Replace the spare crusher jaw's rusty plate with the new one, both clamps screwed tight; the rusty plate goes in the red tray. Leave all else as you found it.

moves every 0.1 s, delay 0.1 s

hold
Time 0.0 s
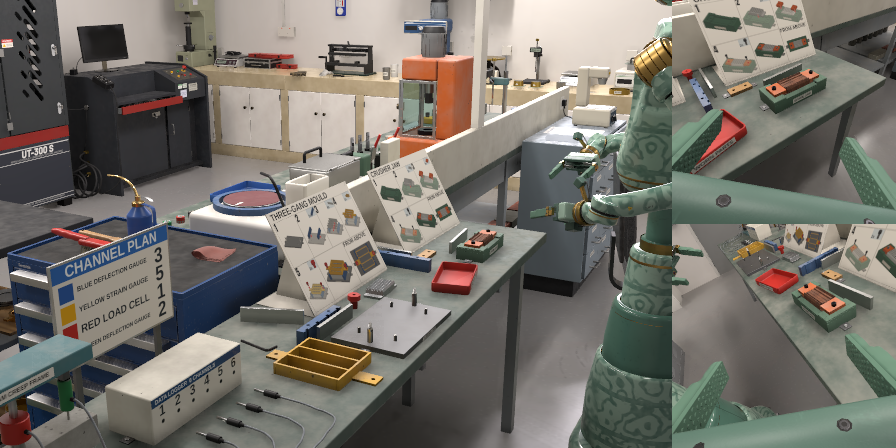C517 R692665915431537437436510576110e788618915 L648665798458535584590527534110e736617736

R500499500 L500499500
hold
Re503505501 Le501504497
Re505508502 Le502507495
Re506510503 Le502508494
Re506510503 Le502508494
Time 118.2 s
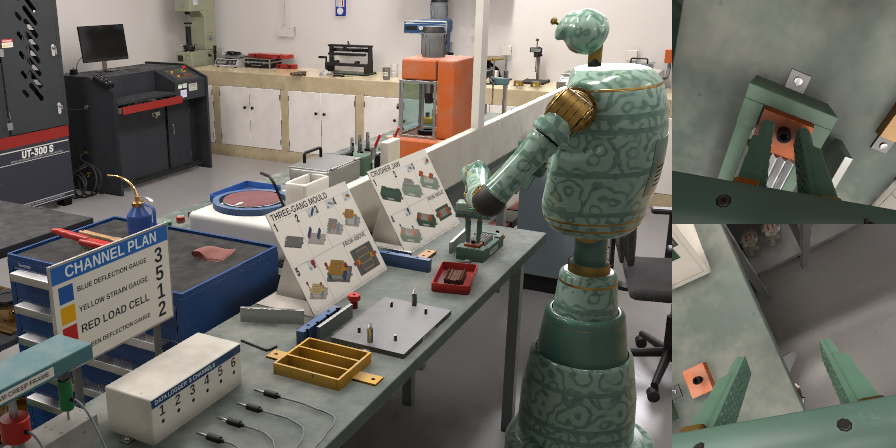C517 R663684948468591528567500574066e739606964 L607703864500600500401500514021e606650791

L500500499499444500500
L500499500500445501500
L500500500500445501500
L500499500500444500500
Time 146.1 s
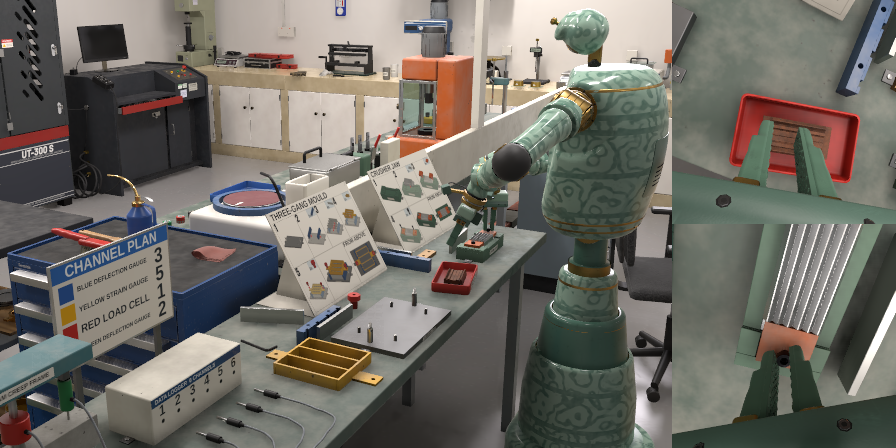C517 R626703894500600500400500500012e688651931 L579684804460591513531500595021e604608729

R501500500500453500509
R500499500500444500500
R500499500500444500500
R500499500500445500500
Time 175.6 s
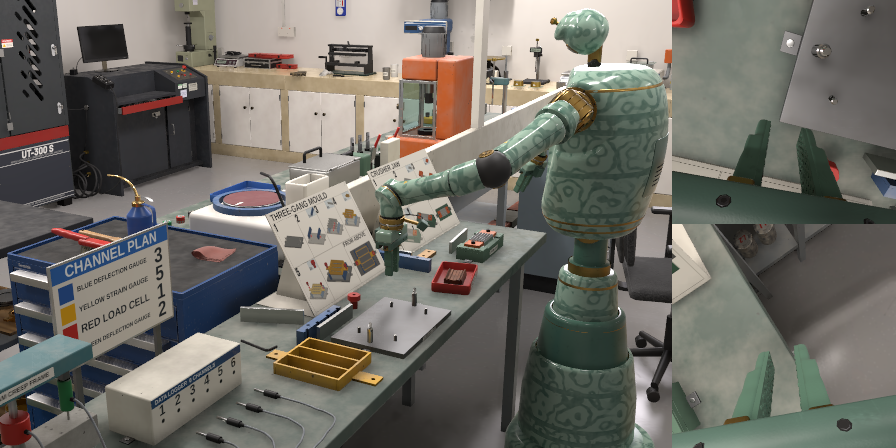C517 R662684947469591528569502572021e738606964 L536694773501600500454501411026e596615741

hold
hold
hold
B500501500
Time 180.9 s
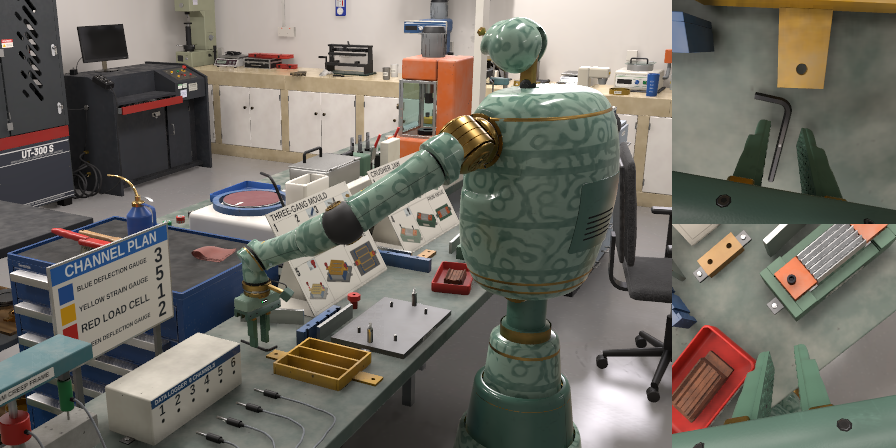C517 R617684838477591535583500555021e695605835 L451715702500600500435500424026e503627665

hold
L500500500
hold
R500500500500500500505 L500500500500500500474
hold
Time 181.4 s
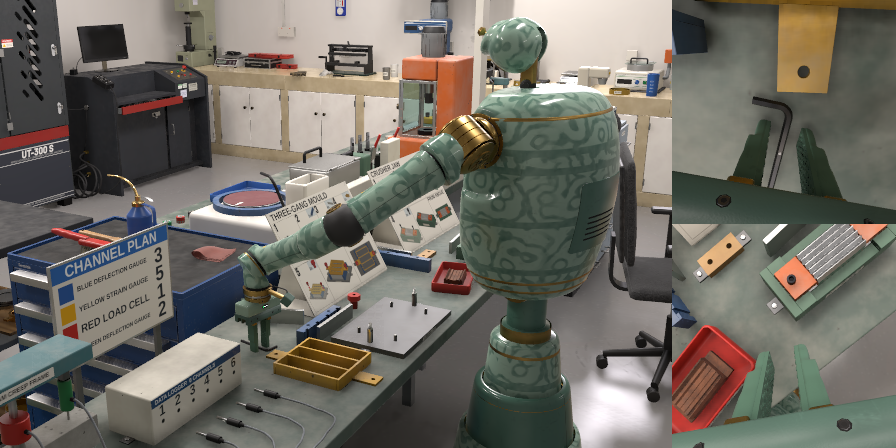C517 R617684838477591535583500555021e695605835 L451716702500600500435500424026e503627666

L500499500
hold
R498498498499500500500 L500497499
R483493490493497502500 L500484500
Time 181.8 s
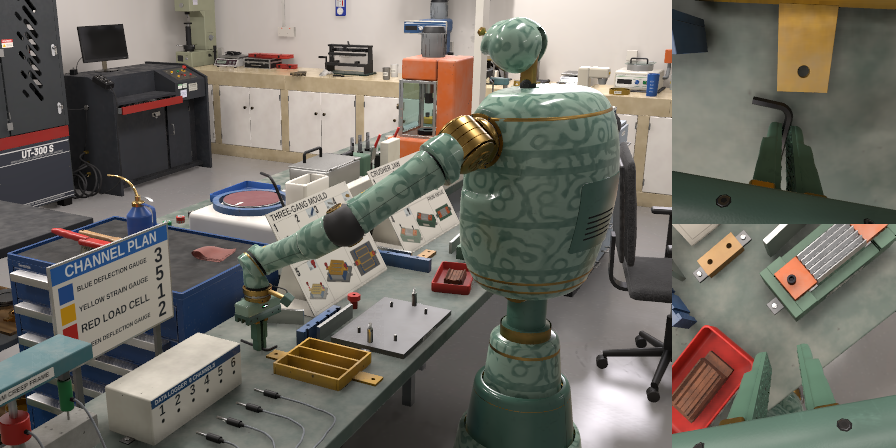C517 R617683838477591535583500555026e694605835 L450716702500600500435500424006e503627666

R467488482487494504500 L500469500
R459485479484493504500 L502457502500501500500
R458484478484493505500 L505452505501505499500
R458483478484493506500 L514457516503515497500
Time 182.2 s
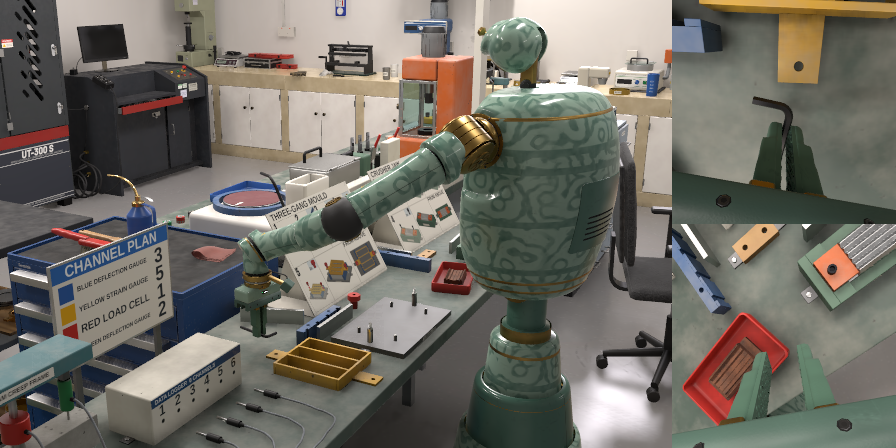C517 R603678831470594516578515561026e687609839 L451702703499600500434499425006e502618657

R459483478484493506500 L525466528505525495500
R459483478484494506500 L532478536507533495500
R458482478484494506500 L536488540509538495500
R459482478484493507500 L538492542511539495500
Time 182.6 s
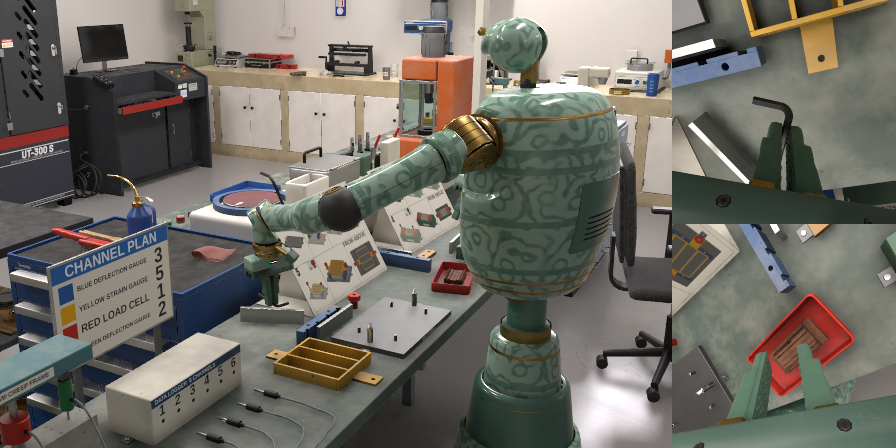C517 R585671821461592490570536562026e675613842 L462689715506600507410508457006e501616656

R459482478485493507500 L538493542512539497500
R459482478485494507500 L538492542513539498500
R460483478485494508500 L538492542513538499500
R458486477485494508500 L538492542515538500500
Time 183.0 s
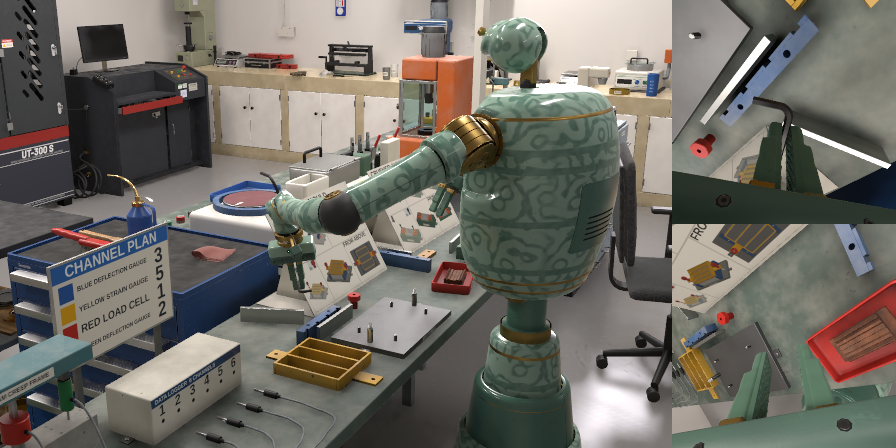C517 R564663811454580462557559557026e661618843 L480686735518597519404513523006e501620661

R458493475487495507500 L537492541516537501500
R463509473491497505500 L537493541516536503500
R471523474496499503500 L537492541517536504500
R484519484 L537491541518536504500
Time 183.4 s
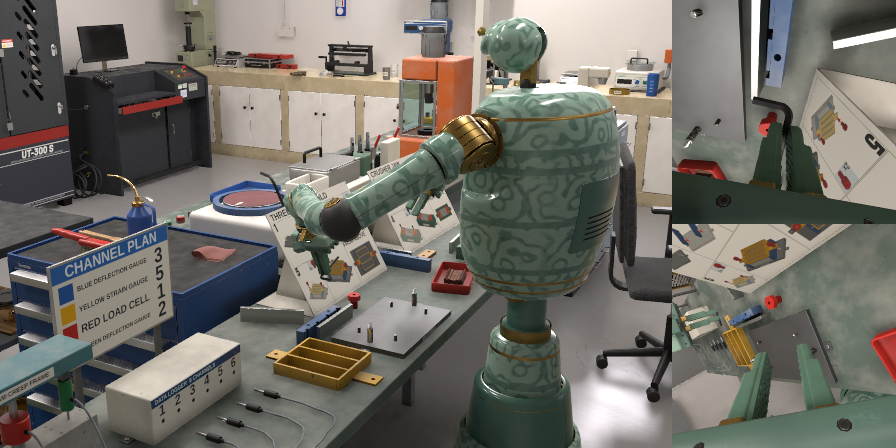C517 R549664801451571449550570550026e647627839 L495683751526593527426501568006e502627668

L537491541519535505500
L537491541520534506500
L538492541521533507500
L537492541522533508500
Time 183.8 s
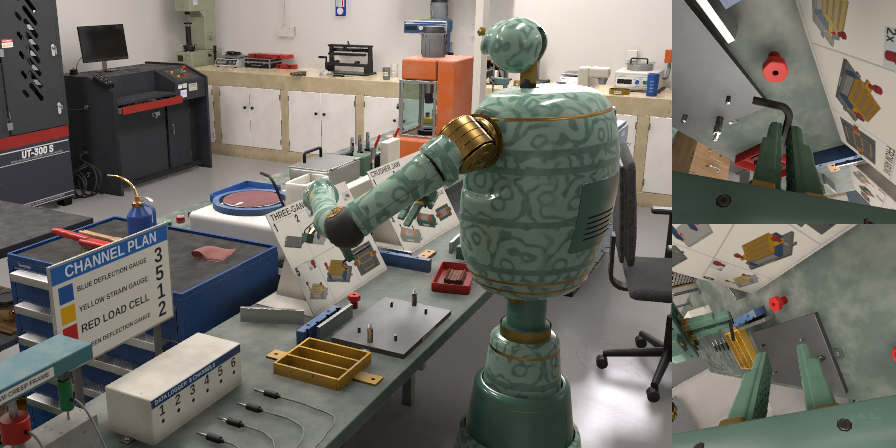C517 R547667799450570449550571550026e646628838 L511679769536586536471473592006e505634679

L536491541523532509500
L536491541524531510500
L537491540524530511500
L537491540525529512500
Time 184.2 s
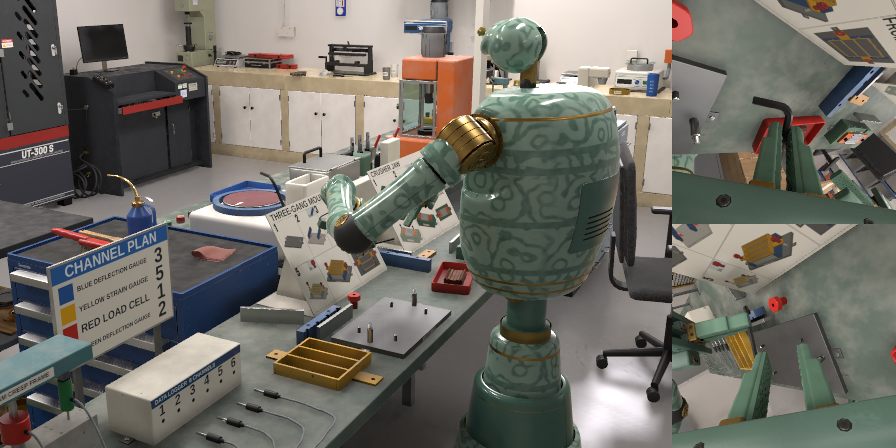C517 R547667799450571450550571550026e646628838 L527676787544578545520443579006e511641692

L534492537524526511500
L521495523515516507500
L507498508
hold
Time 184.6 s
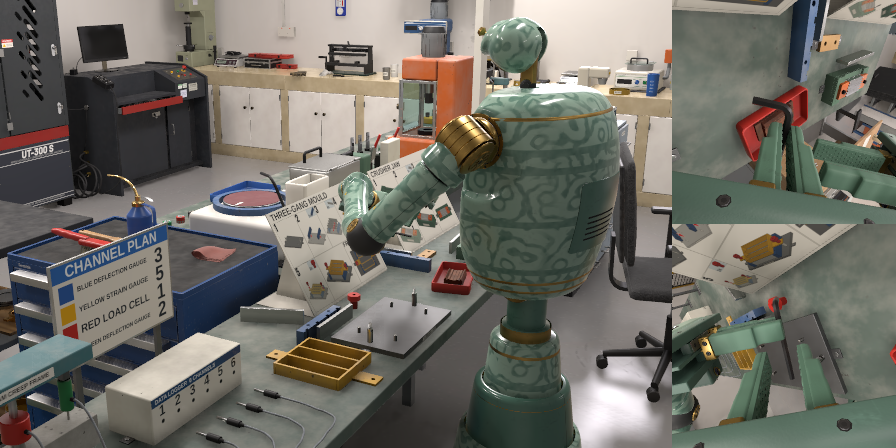C517 R547667799450571450550571550026e646628838 L539673799550571550549429551006e516645700

L499500498500500500500
hold
hold
hold
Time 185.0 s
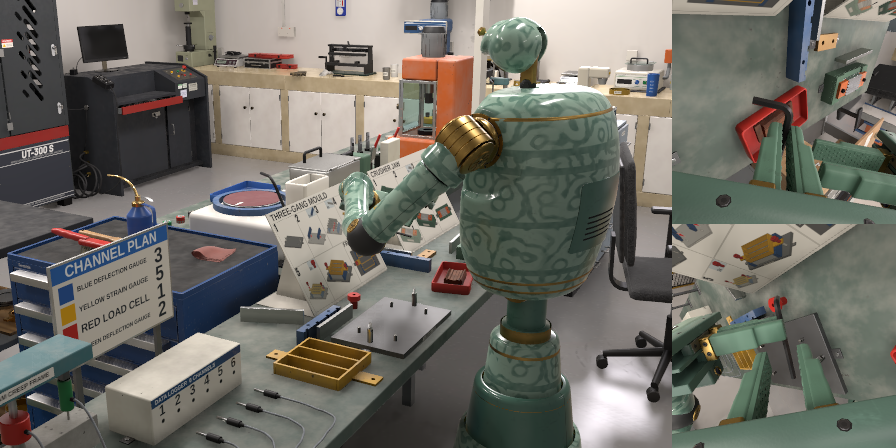C517 R547667799450571450550571550026e646628838 L538673799550571550549429551006e516645700

B500497501
B500492502
B501486504
B502481505
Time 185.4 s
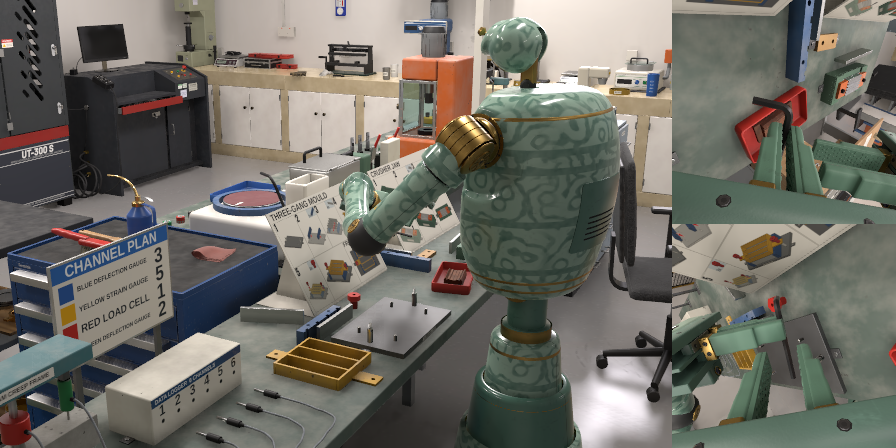C517 R548667800451571449550571551026e647628841 L539673800549571551549429551006e519645702

B502475507
B502470508
B502465510
B502460511
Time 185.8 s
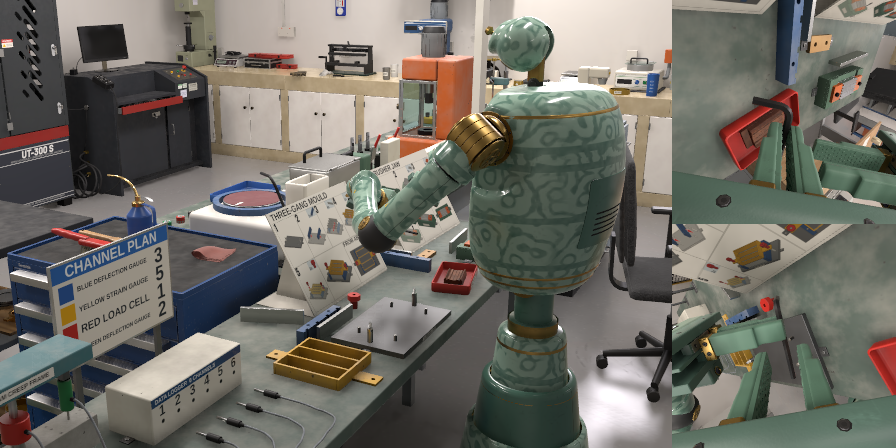C517 R553667807452571448548571552026e652628851 L545673807548571552548429552006e527645709

B503456512
B504452513
B504448514
B504446515
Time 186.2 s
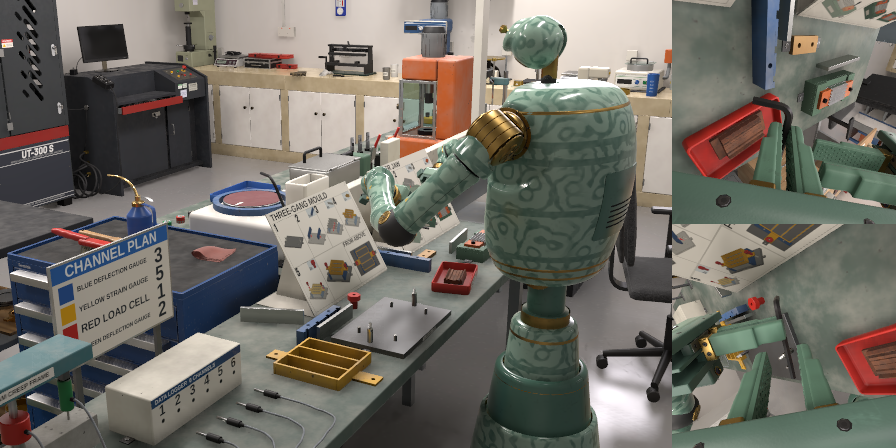C517 R563667820454571447546571553026e660628869 L554673820546571553546429554006e541645721

B504443516
B504441516
B504440516
B504440516
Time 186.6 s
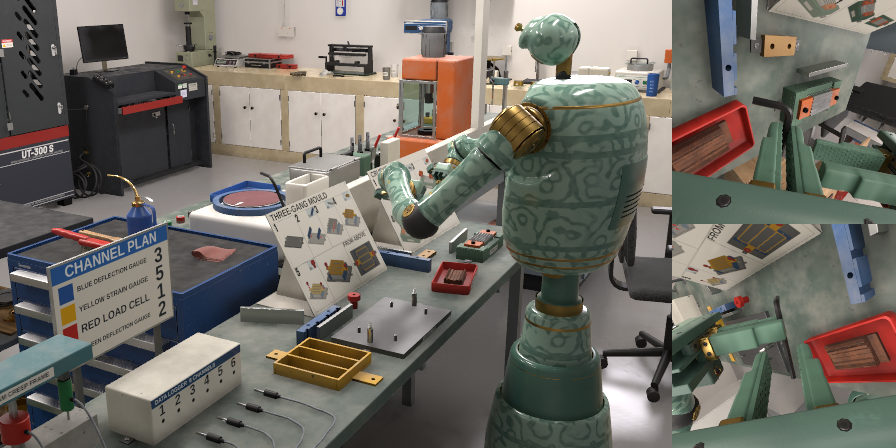C517 R574667837456571444544571556026e669628890 L566673836544571556543429556006e557645737

B505439517
B505439517
B504441516
B504442516
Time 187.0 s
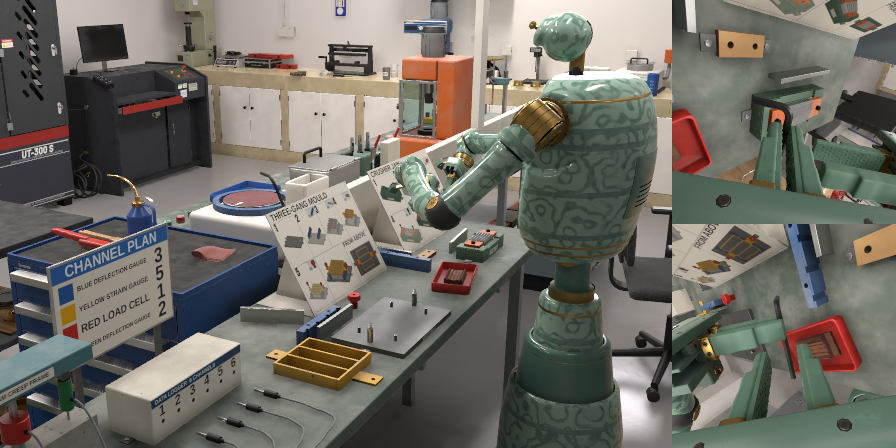C517 R585667855459571442541571558026e678628913 L577673854541571558541429558006e573645754

B504444515
B504447515
B504450514
B503453513
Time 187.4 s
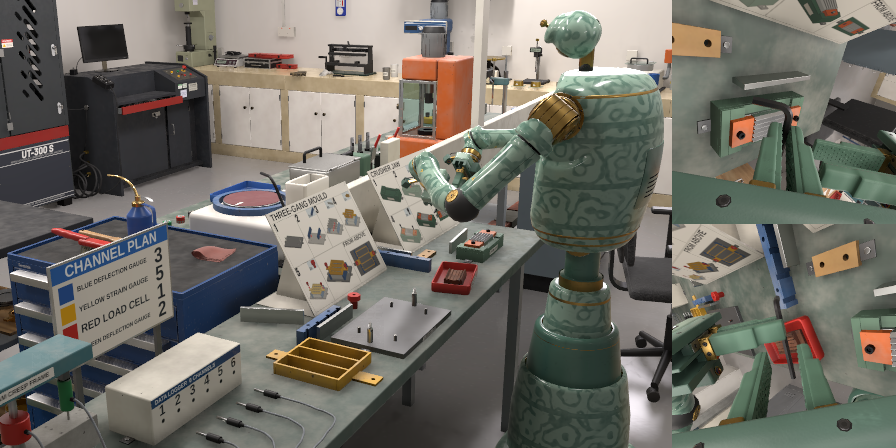C517 R596667874462571440538571560026e684628933 L587673872538571560538429560006e587645770

B503457511
B503462510
B502466509
B502471508
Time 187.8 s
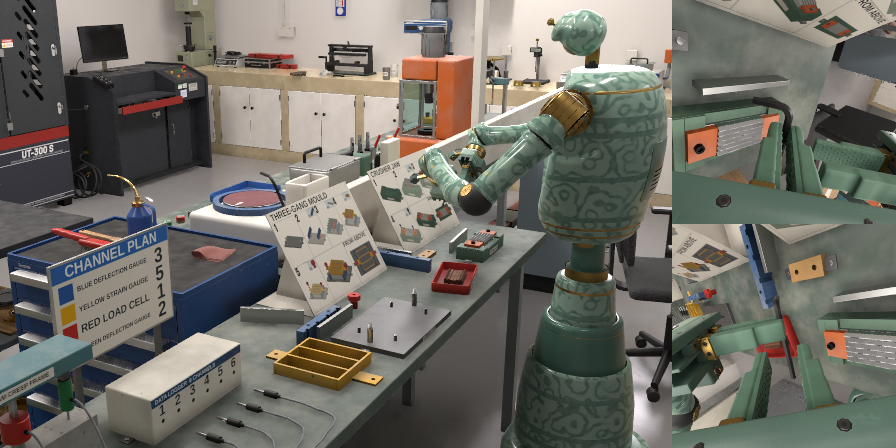C517 R601667885464571439536571561026e688628948 L593673883536571561536429561006e596645783

B501477507
B501483505
B501488503
B500494501
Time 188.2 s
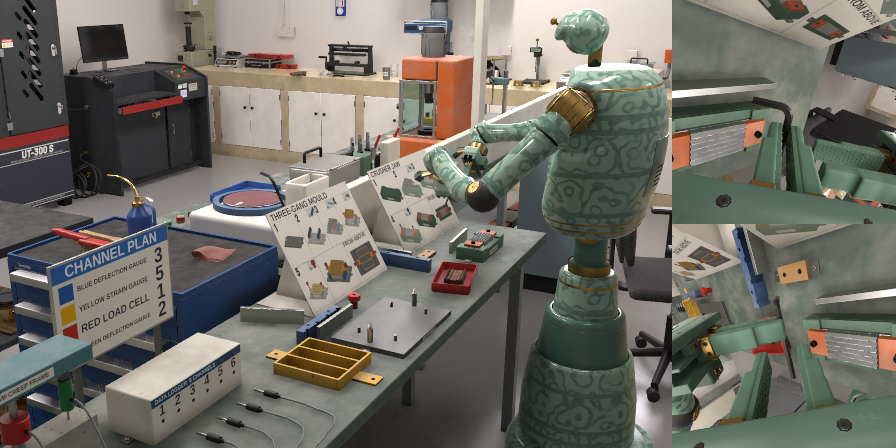C517 R604667892465571438535571561026e689628956 L596673890535571561535429562006e600645788

hold
hold
hold
hold
